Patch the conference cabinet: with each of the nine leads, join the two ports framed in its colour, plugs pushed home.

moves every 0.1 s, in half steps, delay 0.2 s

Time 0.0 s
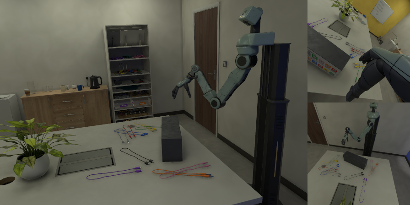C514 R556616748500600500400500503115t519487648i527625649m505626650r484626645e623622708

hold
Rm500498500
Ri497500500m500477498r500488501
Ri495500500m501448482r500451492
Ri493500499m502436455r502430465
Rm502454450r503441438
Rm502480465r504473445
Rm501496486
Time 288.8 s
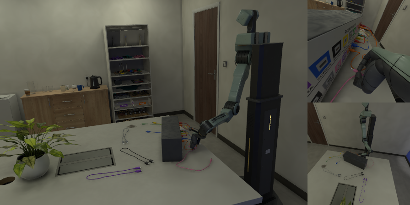C514 R559692654464593503513502599000t523543629i525565631m508554575r487552567e641628679

hold
hold
hold
hold
hold
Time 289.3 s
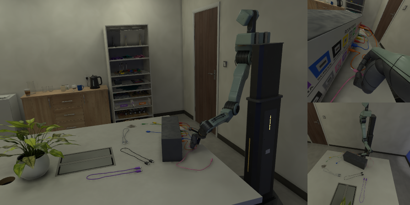C514 R559692654464593503513502599000t523543629i525565631m508554575r487552567e641628679

hold
hold
hold
hold
hold
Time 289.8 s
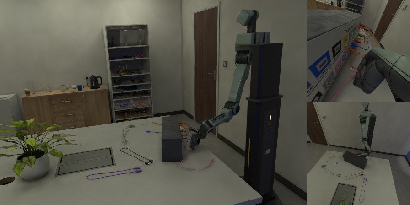C514 R559692654464593503513502599000t523543629i525565631m508554575r487552567e641628679

hold
hold
hold
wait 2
R494500502501498498500
R488498503500496494500
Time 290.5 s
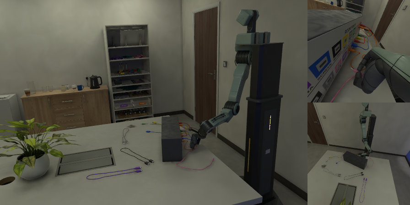C514 R559692654464593503513502599000t523543629i525565631m508554575r487552567e641628679

R484498503499490488500
R484498503499486484500
R482496503501486483500
R478496502500488485500
R476500503500492492500
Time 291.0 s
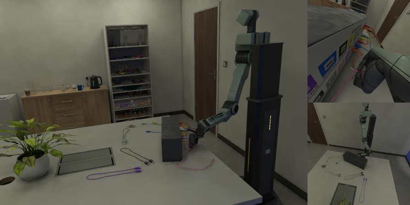C514 R556692654474596500504501600000t523543629i525565631m508554575r487552567e637626679

R475500501
R482498501
R490498501500500500500
R496500501
hold
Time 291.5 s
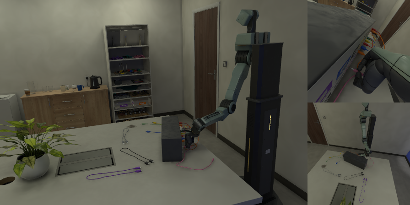C514 R550691655479598499500500600000t523543629i525565631m508554575r487552567e633623677

hold
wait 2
R498498501501500502500
R496498499499502502500
R496498499499502502500
R496498499
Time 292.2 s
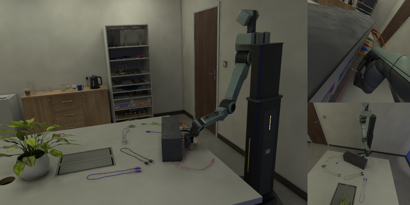C514 R549691655478598499500501600000t523543629i525565631m508554575r487552567e632623677

R494500500
R494500502
R494500502
R494500500
hold
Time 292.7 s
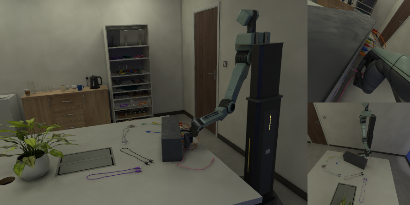C514 R548691655478597499500501600000t522543629i525565631m508554575r487552567e631622677

Rt501507497
Rt501508496i502492495
Rt501510495i502490494
Rt502513493i503487492m500500501r500500501
R496500499t503521488i504480486m500500502r500499502
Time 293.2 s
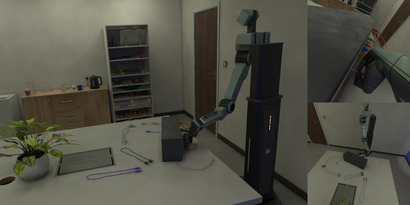C514 R547691655478597499500501600000t522543629i525565631m508554575r487552567e631622677

R491500498500502500500t504525485i505477482m500500501r500500501
R489500499498504501500t505527483i506474480
R489500499498504501500t505528481i506473478
R490498501500504500500i506473478m500500499r500500499
R487498500500504500500
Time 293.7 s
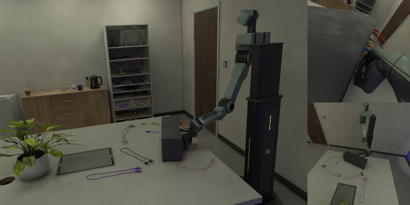C514 R546691654477597499503502600000t522544629i525565631m508554577r487552568e629621676

R485498500
R484498501
R482498501
R482498501
hold
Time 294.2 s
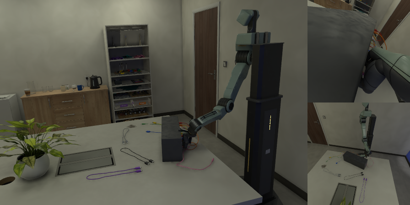C514 R544691654477597499504501600000t521544629i525565631m508554576r487552567e627619675

hold
R486500502
R484500501
hold
hold
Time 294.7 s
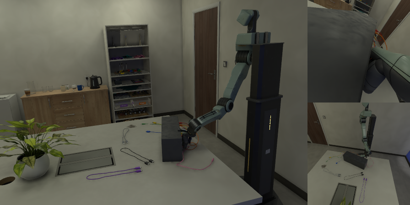C514 R544691654478597500504501600000t521544628i525565631m508554576r487552567e627619674

R490498501
R498498501t505521487i505479485
Rt501508496i501492495
R499498498t500499500i500500501
R503488497i500501500
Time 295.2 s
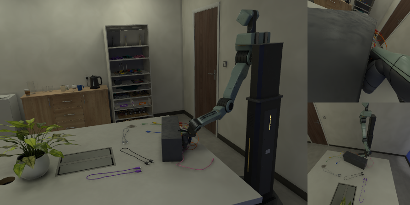C514 R544691654477597499504502600000t521544629i525565631m508554576r487552567e627619675

R507476496t500499500
R517464493500494500500t500499500i500501499
R524458489500488500500t500497500i499505499m500499504r500499503
R524470489499480498500t501495500i499507499m500499507r500499506
R519484486499472498500t501497500m500501508r500499507
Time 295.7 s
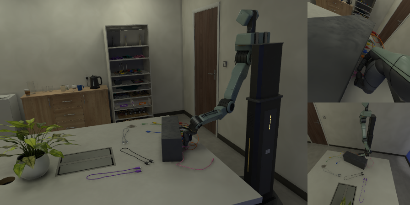C514 R548683652477597497498502600001t521541629i524569631m508553578r487551569e632622677

R517494487502468499500t501500500i500502500m500500507r500499507
R517498487502464499500m500500506r500499506
R515498487500464500500m500499505r500498505
R513498488500464500500t501499500i500501500
R513498488500464500500t500495500i499505500
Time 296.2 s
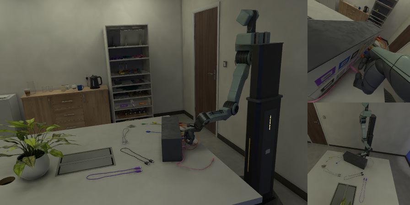C514 R553681648480598491466502594003t522540629i524573631m508552588r487549579e642629682

R513498488500464500500t500493500i499507500
R514498490502464499500
R512498490502464499500
R510498491499464498500
R510500491499464498500
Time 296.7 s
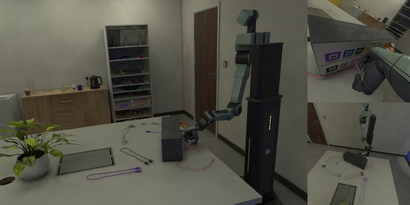C514 R556681644485598486435501576013t522533629i523580631m508552589r487548580e650633689

R510500491500464500500
R510500491500464500500
R512500490500464500500
R510498491500464500500
R508498491500466500500
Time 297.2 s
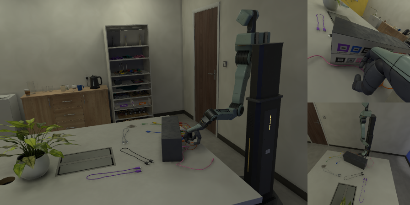C514 R559680641492598483413501549014t522533629i523580631m508552589r487548580e657636696

R508500491500466500500
R510500491500464500500
R510500491501464502500
R508500491501464502500
R508500491502464499500
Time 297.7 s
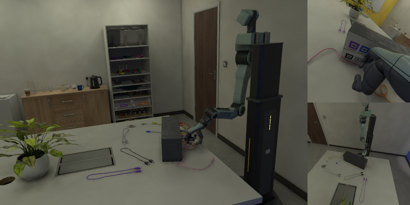C514 R562680639497598482402501520014t522533629i523580631m508552589r487548580e661637701

R508500491502464499500
R510500491500464500500
R510500491500464500500
R508500491500464500500
R507500489500464500500
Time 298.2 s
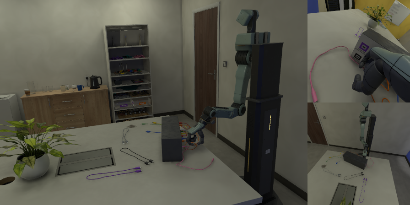C514 R565680636504599484402501481014t522533629i523580631m508552589r487548580e662637703

R507500489500464500500
R508500491501464502500
R508500491501464502500
R510502491500464500500
R508502491502466499500
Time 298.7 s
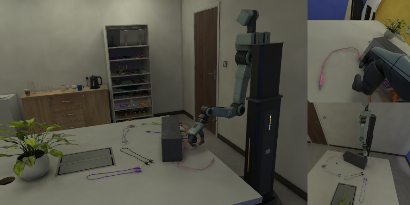C514 R567680634508599487414500448014t522533629i523580631m508552589r487548580e660637703

R507500489502466499500
R507500489500464500500
R509502489500464500500
R509502489501464502500
R507500489501464502500
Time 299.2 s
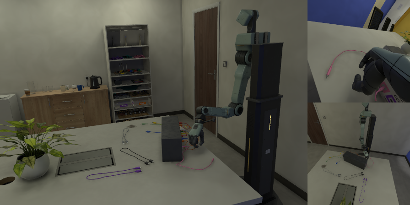C514 R570681631511599491437500422014t522533629i523580631m508552589r487548580e655636701

R510502491500464500500
R509500489500464500500
R509502489500464500500
R509502489500464500500
R509502489500464500500
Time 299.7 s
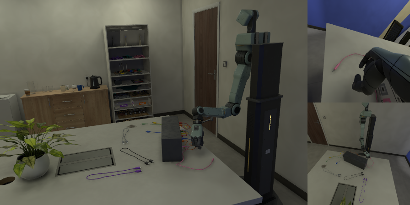C514 R572681628512599495464500407014t522533629i523580631m508552589r487548580e648634699

R509500489501464502500
R509502489501468502500
R507502494500480500500
hold
hold
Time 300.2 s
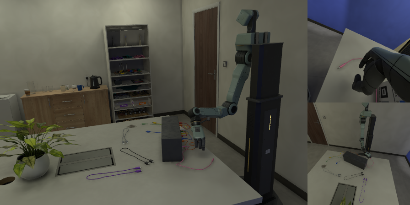C514 R574682626512599499494500400014t522533629i523580631m508552589r487548580e642632695

R505500494500486500500
R509502489500470500500
R511502486501464502500
R511502486501464502500
R513504488500464500500
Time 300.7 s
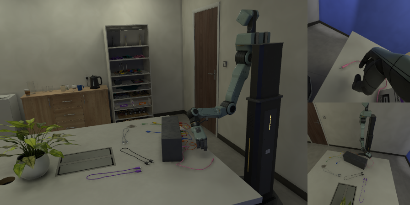C514 R576682624511599502516500401014t522533629i523580631m508552589r487548580e637630692

R513502488500464500500
R513502488498464501500
R512504486498464501500
R514504485500464500500
R514504485501464502500
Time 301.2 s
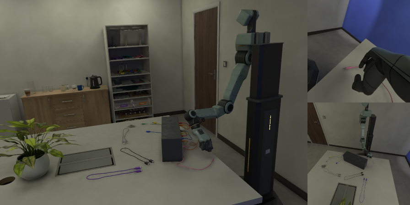C514 R580684620509600504549500413014t522533629i523580631m508552589r487548580e630625686

R514506485501464502500
R516506483500466500500
R518506484498468501500
R516510485498470501500
R511516488500478500500
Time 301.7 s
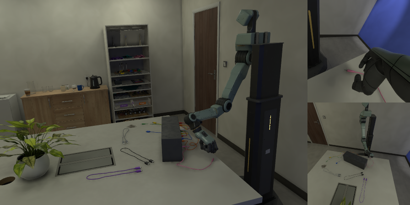C514 R584685616506600506575500434014t522533629i523580631m508552589r487548580e625619678

R508522491500486500500
R505518496500492500500
R504510499
hold
R500500500
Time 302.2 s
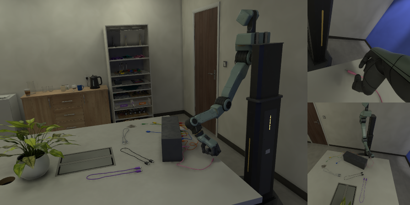C514 R586690614505600507581500442014t522533629i523580631m508552589r487548580e623616674

hold
hold
R505508503
R512520505
R519536507
R519548507
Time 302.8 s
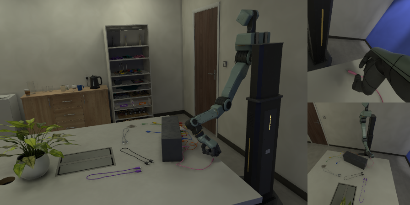C514 R587693615505600507581500442014t522533629i523580631m508552589r487548580e624617674

R512542505
R502528501
R500514500
hold
hold
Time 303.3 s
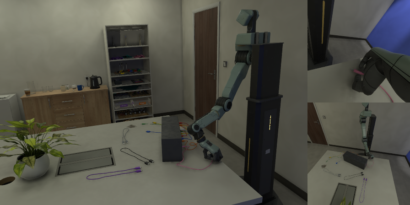C514 R589701616505600507581500442014t522533629i523580631m508552589r487548580e624617674

hold
R500502500
hold
R500502500
R500504500t500502500i500498500
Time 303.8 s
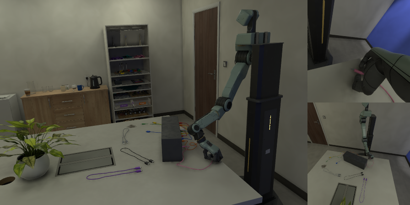C514 R590701616505600507581500442014t522533629i523580631m508552589r487548580e624617674

Rt500505500i500495500
hold
Ri500495500
Ri500495500
Rt500501500
Rt500502500i500496500
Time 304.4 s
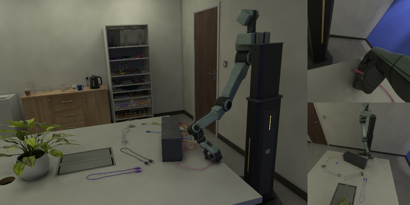C514 R589701615505600507581500442005t522538629i524573630m508552589r487548580e624617674

R501504502t500502500i500496500
Rt500503500i500496500
Rt500503501i500496501
Rt500504501i500496501
Rt500499500i500499500
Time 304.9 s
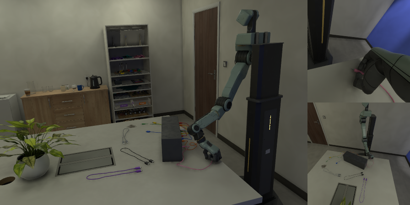C514 R589702616505600507581500442000t522542628i525567630m508552589r487548580e624617674

Rt501502498i501498498m500500499r500500498
Rt501505497i501496497m500500496r500500496
Rt501506497i501495497
Rt501507498i501494498m500500496r500500496
Rm500500496r500500497
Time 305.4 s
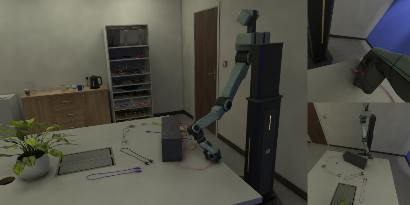C514 R589702616505600507581500442000t522543628i525566630m508552587r487548577e624617674

R500502500m500500496r500500497
Ri501494497m500500496r500501497
Rt501507497i501492496m500500496r500501497
R501500502t501511495i502489494m500500496r500501497
R501498502r500501497
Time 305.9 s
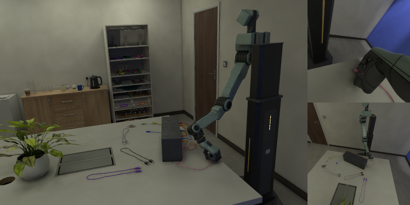C514 R589702616505600507581500442000t523544628i525566630m508553580r487549571e624617674

R500498500t501512494i502488493m500501498
Rm500501498r500501498
Rr500502499
hold
hold
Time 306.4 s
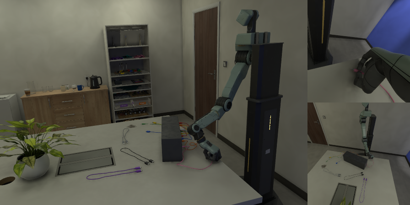C514 R589701616505600507581500442000t522544628i527565630m508554576r487552568e624617674

R500498500
R500488500e500492500
R500474500e500476500
R500460500e502464501
R502450501e505464503
R502452501e503462503
R500458500e500458500
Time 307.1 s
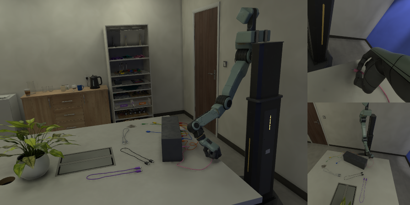C514 R590693616505600507581500442000t522544628i527565630m508554576r487552568e625611675

R500462500e498458499
R500470500e497456497
R500484500t503512495e494466495
hold
hold
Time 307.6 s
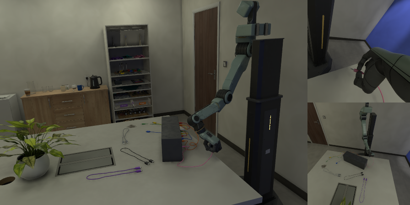C514 R590684616505600507581500442000t522544628i527565630m508554576r487552568e624600674

hold
hold
hold
hold
hold
hold
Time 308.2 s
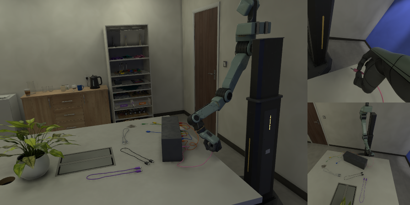C514 R590684616505600507581500442000t523544628i527565631m508554576r487552568e624600674

R501488502500504500500
R501472504502508499500
R505454509501516498500
R505442511503524497500
R504440513503530497500
R504444513503534495500
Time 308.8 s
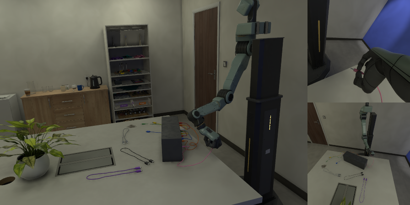C514 R590673618507599508572500430000t523544628i527565631m508554576r487552568e629605679

R504452513503536495500
R504458513501536498500
R506458515501536498500
R508458519501536498500
R506454521500536500500
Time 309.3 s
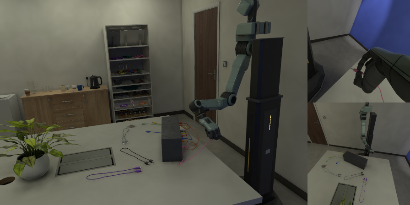C514 R592659621512599505544500410000t523544628i527565631m508554576r487552568e638612688

R507452523500536500500
R508450527499536498500
R509450529499536498500
R507454529502536499500
R507458529502536499500
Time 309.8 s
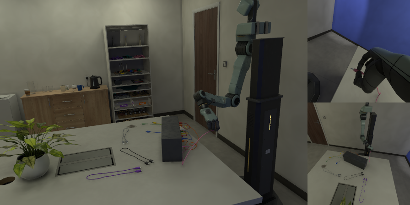C514 R594647628513599501513499401000t523544628i527565631m508554576r487552568e649617697

R507460529499536498500
R505462532500534500500
R507462538500534500500
R506460542499536498500
R506460542499536496500
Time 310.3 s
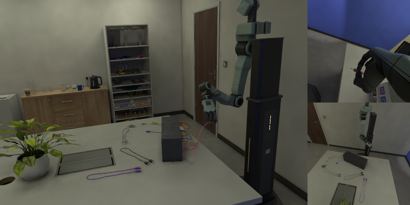C514 R596635638513599495475499403000t523544628i527565631m508554576r487552568e658619703

R506464542498534494500t504512494i501487492
R505470538498532492500
R504474536495532489500
R504478534492530486500i503488493
R502480535489528484500
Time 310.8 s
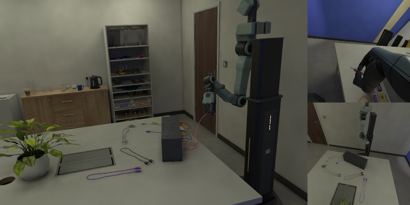C514 R597625648518597486445498417000t525544628i525565631m508554576r487552568e665621708

R501480537489528483500
R500482544489528483500t501512494i499487491
R503484558490530486500
R502488570491532490500
R498500584496532495500i503488492
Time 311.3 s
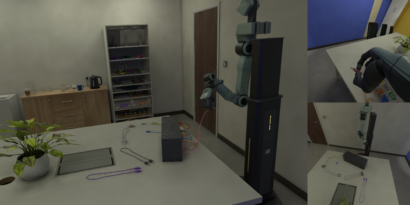C514 R598620659525592470425499433000t524544628i525565631m508554576r487552568e671621711

R492514594499528498500
R487530596502522499500
R481542591506518500500
R480548579511520501500
R481546564515522502500
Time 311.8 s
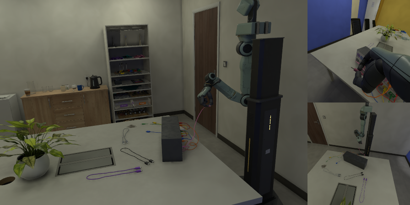C514 R594627686518591463410500456000t524544628i525565631m508554576r487552568e681621710

R486536544518526503500
R490528528518530505500
R491522517520530504500
R493518512520530504500
R493516511518532503500
